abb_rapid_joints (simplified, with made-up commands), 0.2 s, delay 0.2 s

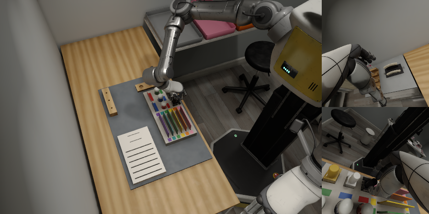R joints 28 71 -52 108 104 -87 -116, 390 -395 95, -2 3 -100, -87 48 3, 27, tips 15 29 134, 25 72 135, 7 72 135, -11 43 71. L joints 72 59 -36 117 66 -103 62, 648 223 557, 0 0 -100, -100 0 0, 104, tips 9 10 133, 25 -112 135, 7 -113 135, -11 -113 131. Torso joints 868. Base. Camera 920 198 1156, -34 -46 -82, -81 59 0
T_ROB_R: MoveAbsJ [28.4,70.6,-52.5,108.2,103.5,-87.1,-115.9], v10, fine, tool0;
T_ROB_R: g_MoveTo 26.6;
T_ROB_R: Set_thumb [15.1,29.3,134.1];
T_ROB_R: Set_index [25.3,72.0,135.0];
T_ROB_R: Set_middle [6.6,72.2,135.1];
T_ROB_R: Set_ring [-10.7,43.5,71.1];
T_ROB_L: MoveAbsJ [71.8,58.6,-36.0,117.1,66.0,-102.7,62.3], v10, fine, tool0;
T_ROB_L: g_MoveTo 103.7;
T_ROB_L: Set_thumb [8.8,9.9,133.1];
T_ROB_L: Set_index [24.9,-112.5,134.8];
T_ROB_L: Set_middle [6.5,-112.5,135.3];
T_ROB_L: Set_ring [-11.3,-113.2,131.3];
Set_torso [867.8];
Set_base [0.0,0.0,0.0];

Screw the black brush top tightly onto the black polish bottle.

T_ROB_R: MoveAbsJ [32.4,67.3,-57.4,110.8,95.8,-97.1,-127.1], v100, fine, tool0;
T_ROB_R: Set_thumb [14.9,29.3,134.1];
T_ROB_R: Set_index [25.4,71.4,135.3];
T_ROB_R: Set_middle [6.7,72.3,135.1];
T_ROB_R: Set_ring [-10.6,43.5,71.2];
T_ROB_L: MoveAbsJ [71.8,58.6,-36.0,117.2,66.0,-102.7,62.4], v10, fine, tool0;
